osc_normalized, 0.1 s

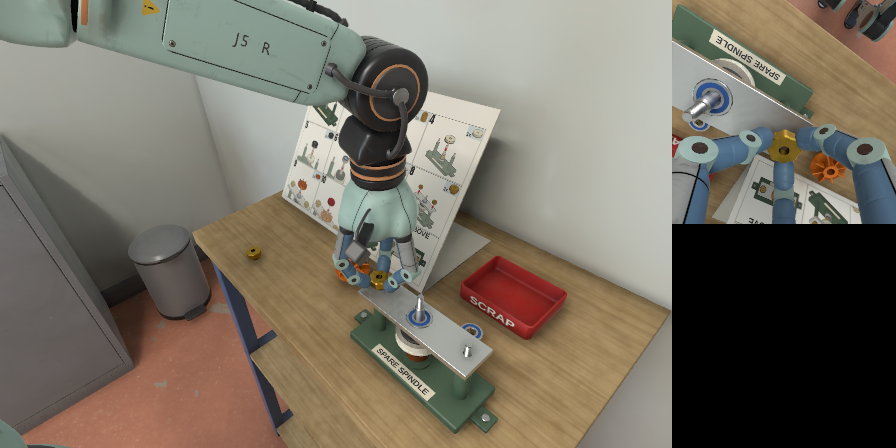R 442 -129 117, -1 1 -100, -4 100 1, 22, tips 0 -18 145, 16 10 145, -17 9 145. Base. Camera 183 -404 486, 47 65 -59, 77 -63 -9

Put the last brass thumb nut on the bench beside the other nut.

[0.000, 0.001, 0.003, 0.013, -0.002, 0.350, 0.90, 0.000, 0.000, 0.000, 0.000, 0.000, 0.000, 0.000, 0.000, 0.000, 0.000, 0.000, 0.000]
